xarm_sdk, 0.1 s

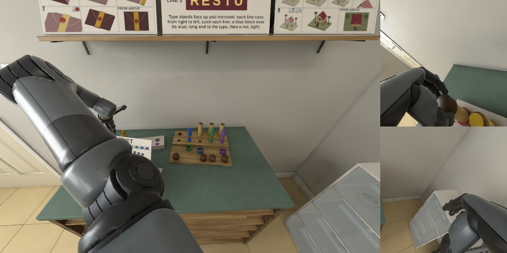R 543 -205 431, 0 0 -100, 100 0 0, 96, tips 17 -13 122, 29 106 123, 6 107 125, -18 107 121. L 94 837 151, 1 2 -100, 40 -92 -1, 38, tips 17 -21 123, 26 -75 124, 6 -75 125, -14 -43 56. Base. Head 52 37. Camera 104 69 635, 49 63 -60, 79 -62 0
right.set_servo_cartesian([543.1, -204.8, 430.9, -180.0, 0.0, 89.9])
right.set_gripper_position(850)
right.move_thumb(16.8, -12.7, 121.9)
right.move_index(29.1, 106.0, 123.5)
right.move_middle(5.6, 107.0, 124.6)
right.move_ring(-18.0, 106.8, 121.1)
left.set_servo_cartesian([93.9, 837.2, 150.6, -179.2, -1.1, 23.6])
left.set_gripper_position(333)
left.move_thumb(16.6, -20.8, 123.4)
left.move_index(26.1, -74.5, 124.4)
left.move_middle(5.6, -75.3, 124.9)
left.move_ring(-13.6, -43.1, 56.3)
base.move(0.0, 0.0, 0.0)
head.move(52.0, 37.1)

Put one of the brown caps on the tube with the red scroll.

right.set_servo_cartesian([543.3, -204.9, 430.8, -180.0, 0.0, 89.9])
left.set_servo_cartesian([93.4, 836.5, 157.4, -179.2, -1.1, 23.6])
left.set_gripper_position(421)
left.move_thumb(16.6, -15.4, 123.4)
left.move_index(26.5, -78.4, 124.4)
left.move_middle(5.6, -79.1, 124.9)
left.move_ring(-13.6, -42.0, 61.4)
base.move(0.1, 0.0, 0.0)
